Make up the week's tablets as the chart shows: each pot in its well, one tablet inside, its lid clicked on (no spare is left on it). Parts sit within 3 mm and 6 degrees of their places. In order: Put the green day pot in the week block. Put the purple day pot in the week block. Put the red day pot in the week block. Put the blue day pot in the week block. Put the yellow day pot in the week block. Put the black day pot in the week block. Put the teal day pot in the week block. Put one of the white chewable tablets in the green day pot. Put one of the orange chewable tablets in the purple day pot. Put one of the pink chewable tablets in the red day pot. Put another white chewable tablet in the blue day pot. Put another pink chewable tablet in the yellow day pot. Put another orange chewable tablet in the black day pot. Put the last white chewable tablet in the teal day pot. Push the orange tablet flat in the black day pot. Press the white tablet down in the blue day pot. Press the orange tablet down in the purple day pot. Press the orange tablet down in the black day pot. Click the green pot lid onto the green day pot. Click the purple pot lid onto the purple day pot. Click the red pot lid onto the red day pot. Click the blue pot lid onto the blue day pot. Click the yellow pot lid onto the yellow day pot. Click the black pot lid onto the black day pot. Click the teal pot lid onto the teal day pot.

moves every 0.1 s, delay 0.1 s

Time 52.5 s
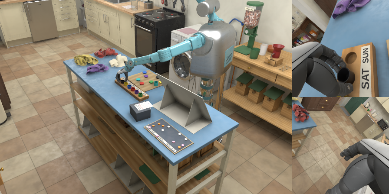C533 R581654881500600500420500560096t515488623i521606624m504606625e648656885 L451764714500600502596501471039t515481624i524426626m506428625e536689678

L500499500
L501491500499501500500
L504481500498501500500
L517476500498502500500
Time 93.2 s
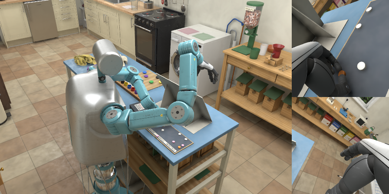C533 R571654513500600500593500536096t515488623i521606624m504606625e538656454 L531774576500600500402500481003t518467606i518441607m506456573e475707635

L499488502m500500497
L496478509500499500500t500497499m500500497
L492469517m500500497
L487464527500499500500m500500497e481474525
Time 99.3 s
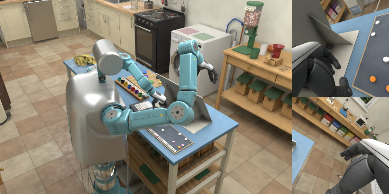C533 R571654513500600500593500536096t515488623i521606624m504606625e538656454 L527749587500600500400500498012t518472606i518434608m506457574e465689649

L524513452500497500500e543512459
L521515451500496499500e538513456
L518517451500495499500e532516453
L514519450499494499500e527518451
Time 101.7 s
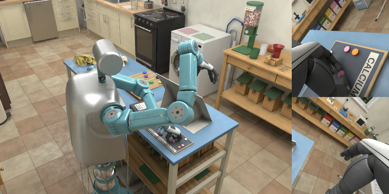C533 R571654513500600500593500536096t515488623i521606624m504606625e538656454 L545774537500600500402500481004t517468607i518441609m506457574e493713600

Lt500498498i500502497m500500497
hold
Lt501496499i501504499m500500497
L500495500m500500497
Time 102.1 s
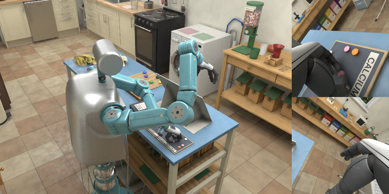C533 R571654513500600500593500536096t515488623i521606624m504606625e538656454 L545774537500600500402500481003t518468606i518441608m506457572e493713600

L499489502m500500497
L498480508m500500497
L496472515
L493470526500501500500m500500497e498482531
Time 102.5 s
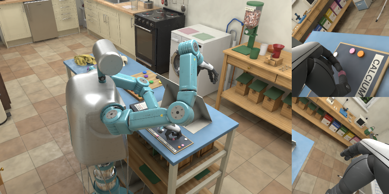C533 R571654513500600500593500536096t515488623i521606624m504606625e538656454 L544768540500600500402500481003t518467607i519441609m506457568e493711602

L489472536500502501500e493481540
L487476541500502501500e487484543
L486481542m500499498e483487543
L485485543500501500500e479487542
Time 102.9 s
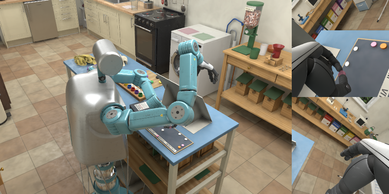C533 R571653513500600500593500536096t515488623i521606624m504606625e538656454 L539756555500600500401500483003t518467607i519441609m507457566e490704617

L483488544500502500500
L481489545
L479492546500501501500
L478493545
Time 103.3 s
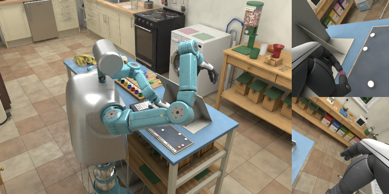C533 R571654513500600500593500536096t515488623i521606624m504606625e538656454 L531751574501600500401501485004t518467607i519441609m506456564e478699635

L477494545e458487534
L475495544e455486531
L474496543500499501500
L473497542500498501500
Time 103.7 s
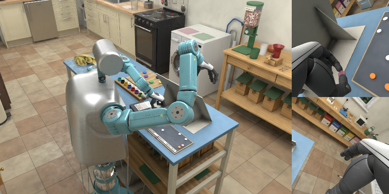C533 R571654513500600500593500536096t515488623i521606624m504606625e538656454 L521749593501600500401500485003t518467607i519441609m506456564e460694650

L473498542500497500500
L472499541500497500500
L473500540501497500500
L473501540501495501500
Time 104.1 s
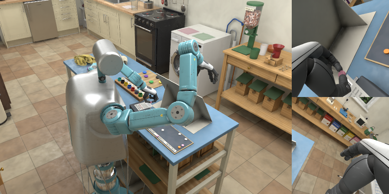C533 R571654513500600500593500536096t515488623i521606624m504606625e538656454 L509748610501600500402501481003t518467607i519441609m506456564e437690658

L474502540500494501500
L474503541500494500500
L475503541500493500500
L475504542500491501500
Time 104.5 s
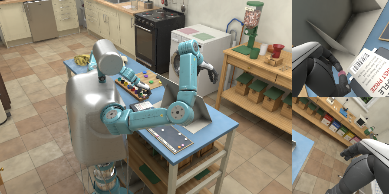C533 R571654513500600500593500536096t515488623i521606624m504606625e538656454 L497749628500600500404500473003t518467607i519441609m506456564e414686659

L477505544500490501500
L478507546500489500500
L479508548500488500500
L480509549500487500500e480496492
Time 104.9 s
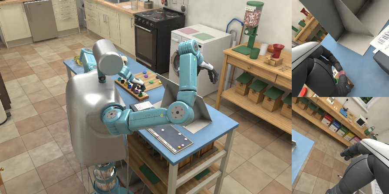C533 R571654513500600500593500536096t515488623i521606624m504606625e538656454 L487751647500600500409500459003t518467607i519441609m506456564e398681655

L482510549501486500500e485499494
L485511549501486500500e491500496
L486513549500485500500
L487515547500485500500
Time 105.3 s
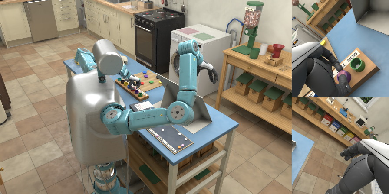C533 R571654513500600500593500536096t515488623i521606624m504606625e538656454 L479756668500600500419500441003t518467607i519441609m506456564e392680652

L489515542501487500500
L492515529501491500500
L496512517500495500500
L498507508
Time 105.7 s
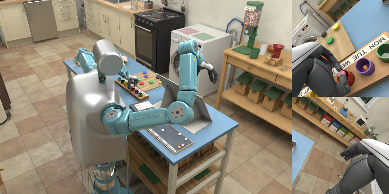C533 R571653513500600500593500536096t515488623i521606624m504606625e538656454 L475762683500600500430500429003t518467607i519441609m506456564e394680653

L500503502501499500500
hold
hold
L500501500
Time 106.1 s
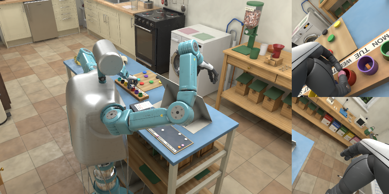C533 R571654513500600500593500536096t515488623i521606624m504606625e538656454 L475764684500600500431500428003t518467607i519441609m506456564e395681653

L500502500t499498499i500504498
L500502500t500499499i500501499
L500501500t500501500i500499500
Lt500502500i500499500
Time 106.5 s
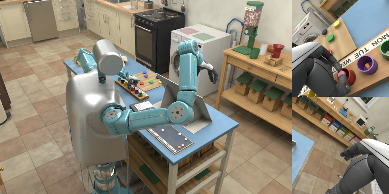C533 R571654513500600500593500536096t515488623i521606624m504606625e538656454 L475764684500600500431500428004t518467606i518441609m506456564e395681653

Lt500503501i500498500
Lt500505501i500494500m500500502
Li499493499m500501505
Lt499502499i499495499m500501507
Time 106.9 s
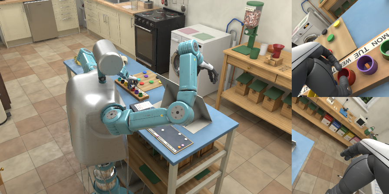C533 R571654513500600500593500536096t515488623i521606624m504606625e538656454 L475764684500600500431500428010t518471607i518437609m506456565e395681653

Lm500500506
Lm500500505
hold
hold
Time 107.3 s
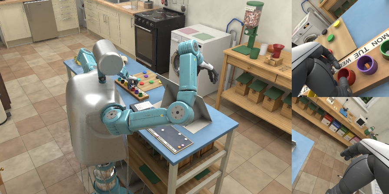C533 R571654513500600500593500536096t515488623i521606624m504606625e538656454 L475764684500600500431500428012t517472606i517433608m506457573e395681653

L501496491499503500500
L503492481499506500500
L505486467500510500500
L508482456500514500500
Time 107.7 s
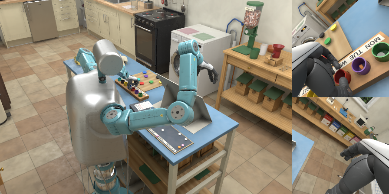C533 R571654513500600500593500536096t515488623i521606624m504606625e538656454 L476762679500600500427500432012t517472606i517433608m506457574e394680653

L511479450500515500500
L513479448500515500500
L516481449500515500500
L520483450499514500500
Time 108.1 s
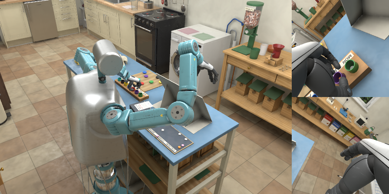C533 R571654513500600500593500536096t515488623i521606624m504606625e538656454 L481753657500600501414501450012t517472606i517433608m506457574e391679651

L524485450499513500500
L527487451500512500500
L531490453500510500500
L533494454499509500500e552513512
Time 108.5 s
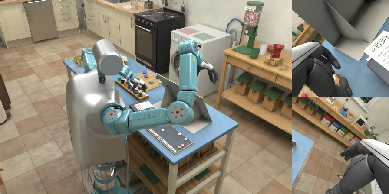C533 R571654513500600500593500536096t515488623i521606624m504606625e538656454 L492747636500600500406500466012t517472606i517433608m506457574e400681655

L534497454499508500500e557511509
L534500454500507500500e562512504
L533505454500506500500e564513498
L533507454500506500500
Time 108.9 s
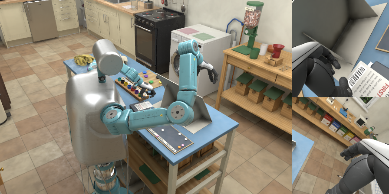C533 R571654513500600500593500536096t515488623i521606624m504606625e538656454 L507746617500600500403500477012t517472606i517433608m506457574e424687659

L530510453500506500500
L528513451500506500500
L524516450500505499500
L521518450500505499500e548518473
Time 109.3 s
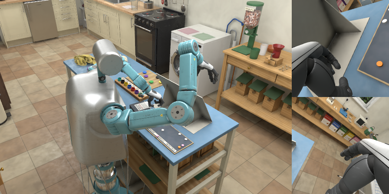C533 R571654513500600500593500536096t515488623i521606624m504606625e538656454 L520751596499600500401499486012t517472606i517433608m506457574e451694654

L518522451499506500500e543517471
L515524451499506500500e538520467
L512527454500505499500e531523467
L510528459500505499500e524521469
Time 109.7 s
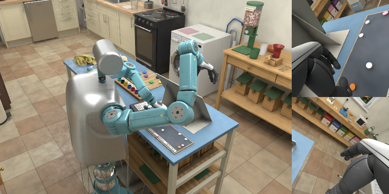C533 R571654513500600500593500536096t515488623i521606624m504606625e538656454 L527761575499600500400499494012t517472606i517433608m506457574e470702642

L506525472
L503519485
L501510495500501499500
L500503499
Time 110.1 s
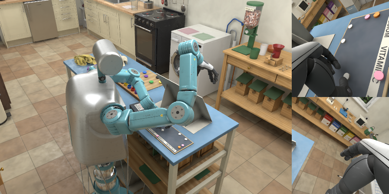C533 R571654513500600500593500536096t515488623i521606624m504606625e538656454 L530770565500600500400500497012t517472606i517433608m506457574e477710632

hold
hold
L500504500
L500507500
L500508500
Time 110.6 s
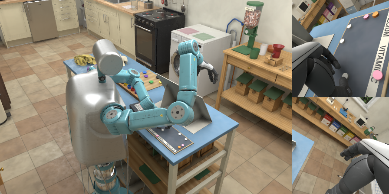C533 R571654513500600500593500536096t515488623i521606624m504606625e538656454 L530771565500600500400500498012t517472606i517433608m506457574e477710631

L500507500t500497500i500503500
L500505500t501495500i501505500
L500503500
Lt500497500i500505500
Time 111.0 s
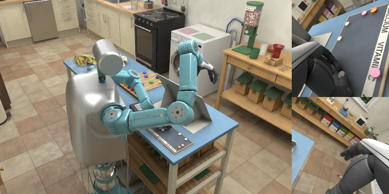C533 R571654513500600500593500536096t515488623i521606624m504606625e538656454 L530774565500600500400500498009t517470606i518436608m507457574e476712631

Li500505500
Lt500499500i501505500
Lt500502500i500501500
Lt500499498i500502498m500500499
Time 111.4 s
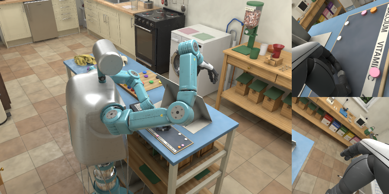C533 R571654513500600500593500536096t515488623i521606624m504606625e538656454 L530774565500600500400500498004t518468606i518441608m507457574e476712631

Li500502498m500500497
L500499501t501496498i501503498
L500495501m500500497
L499489503t500497500m500500497
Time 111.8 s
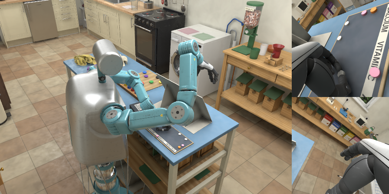C533 R571654513500600500593500536096t515488623i521606624m504606625e538656454 L530774565500600500400500498004t518468605i518441608m507457571e476712631

L497481511500499501500t500498499m500500497
L494473521499498501500i500504499m500500497e491481519
L490470532499496500500e483477527
L486470540500495500500t500497499m500500497e474477531
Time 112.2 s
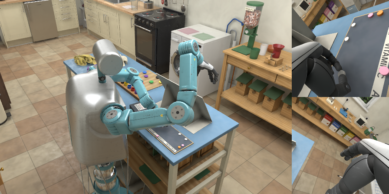C533 R571654513500600500593500536096t515488623i521606624m504606625e538656454 L528766569500600500400500497003t518467606i518441608m507457568e474707636

L483473545500495500500e467478532
L482476547500495500500e461478531
L481480548500494501500
L480482548501494501500
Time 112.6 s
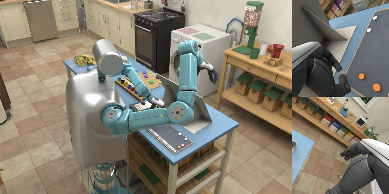C533 R571654513500600500593500536096t515488623i521606624m504606625e538656454 L521755588501600499401500489003t518467606i518441608m507457565e460698649

L477485548501493500500
L475487548500493500500
L474490547500492501500
L473492547500492501500
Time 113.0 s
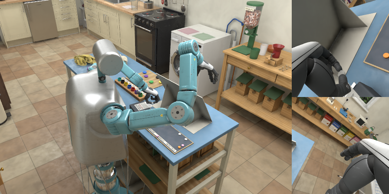C533 R571654513500600500593500536096t515488623i521606624m504606625e538656454 L511748608501600500402500479003t518467606i518441608m507457565e438691658

L472494547500491500500
L470497547500491500500
L470500547500491501500
L471502547500491501500
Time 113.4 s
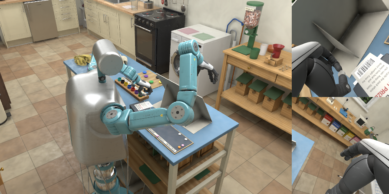C533 R571654513500600500593500536096t515488623i521606624m504606625e538656454 L499745628500600499406500467003t518467606i518441608m507457565e413685659

L472505548501491500500
L473508548501491500500e464492488
L474510548500491500500e471495487
L475512548500491500500e477495489
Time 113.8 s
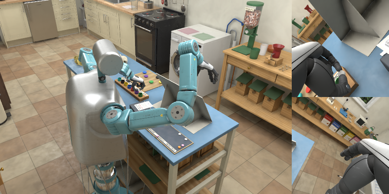C533 R571654513500600500593500536096t515488623i521606624m504606625e538656454 L486747649500600500411500455003t518467606i518441608m507457565e395680653

L477515548500492501500e484497492
L479516549500492500500e490498495
L480517549501492500500e496497498
L482518549501493500500i501505498m500499499e502499501
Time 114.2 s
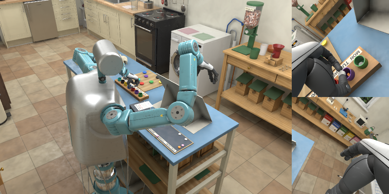C533 R571654513500600500593500536096t515488623i521606624m504606625e538656454 L476753669500600499417499444003t518467606i518441608m507457565e388679650

L484519546500493500500
L487518543500494500500
L490514532501495500500
L493510520501497500500
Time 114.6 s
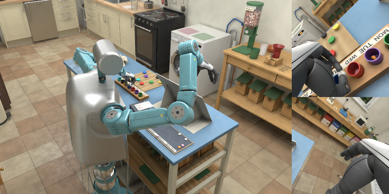C533 R571654513500600500593500536096t515488623i521606624m504606625e538656454 L469761689500600499423499436003t518467606i518441609m507456564e390679651

L496505510
L499501503
hold
hold
